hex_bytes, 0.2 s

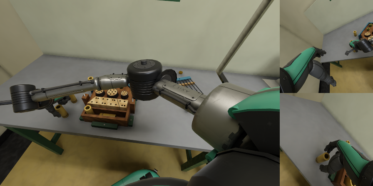R -343 440 290, -3 100 0, -23 -1 97, 52, tips 15 13 125, 24 80 125, 7 80 126, -10 41 65, -21 39 59. L -464 108 90, 0 100 0, 32 0 -95, 96, tips 15 12 123, 21 -106 124, 4 -106 125, -13 -107 122, -28 -104 102. Base. Head -28 43. Camera 505, 3 74 67, 100 -4 0

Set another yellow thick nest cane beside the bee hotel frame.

7FC8007CF80080080074E800800800800800800800800800800800800800800800800800800800800800000800800800800800800800800800800800800800800800800800800800800
